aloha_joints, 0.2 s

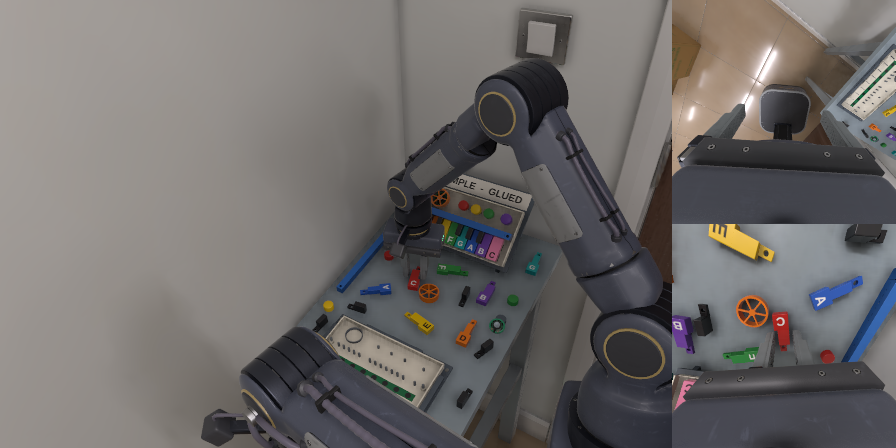R joints 29 33 -19 96 -6 39 -119, 374 -507 20, 0 0 -100, 98 -19 0, 25. L joints -30 29 3 86 -19 77 38, 444 38 264, 0 0 -100, 0 -100 0, 110. Torso joints 501. Base. Camera 324 285 901, 18 -71 -68, -98 -13 -12
[-0.518, 0.507, 0.045, 1.493, -0.326, 1.346, 0.665, 1.00, 0.511, 0.576, -0.328, 1.668, -0.110, 0.680, -2.074, 0.23, 0.501, 0.000, 0.000, 0.000]

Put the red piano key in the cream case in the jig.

[-0.518, 0.507, 0.045, 1.493, -0.326, 1.346, 0.665, 1.00, 0.515, 0.583, -0.326, 1.667, -0.109, 0.675, -2.075, 0.08, 0.501, 0.000, 0.000, 0.000]
